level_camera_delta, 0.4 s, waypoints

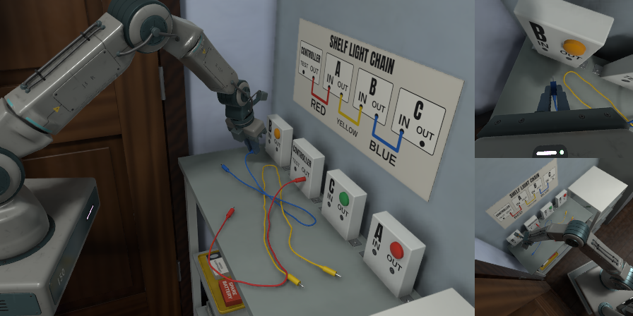R 54 571 1063, 27 91 31, 74 1 -68, 10. Base. Camera 637, 0 49 87, 100 -1 0

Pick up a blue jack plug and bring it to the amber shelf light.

R517505506499535500490 B500500500
